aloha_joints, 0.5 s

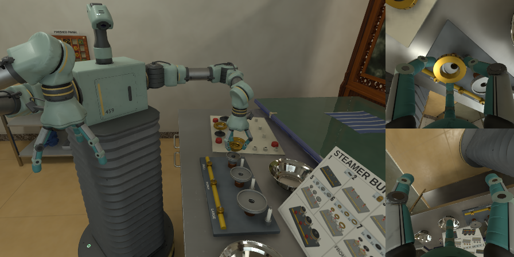R joints 108 56 -75 122 -118 139 108, 368 -264 316, 0 0 -100, 0 100 0, 142, tips 0 -82 147, 71 41 147, -71 41 147. L joints 89 66 -92 112 -125 106 39, 433 357 120, 0 0 -100, 90 44 0, 60, tips 0 38 146, 33 -19 146, -33 -18 146. Torso joints 352. Base. Camera 919 -395 641, -63 63 -45, 70 72 2
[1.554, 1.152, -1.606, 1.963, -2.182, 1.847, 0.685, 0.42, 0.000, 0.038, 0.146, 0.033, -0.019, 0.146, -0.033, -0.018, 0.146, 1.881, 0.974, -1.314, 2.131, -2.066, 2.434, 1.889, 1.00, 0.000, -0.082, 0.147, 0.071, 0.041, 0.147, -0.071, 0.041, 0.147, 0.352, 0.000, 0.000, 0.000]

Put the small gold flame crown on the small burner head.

[1.544, 1.091, -1.597, 1.942, -2.185, 1.846, 0.726, 0.32, 0.000, 0.029, 0.144, 0.020, -0.012, 0.142, -0.020, -0.012, 0.142, 1.881, 0.975, -1.313, 2.131, -2.066, 2.434, 1.889, 1.00, 0.000, -0.082, 0.147, 0.071, 0.041, 0.147, -0.071, 0.041, 0.147, 0.352, 0.000, 0.000, 0.000]
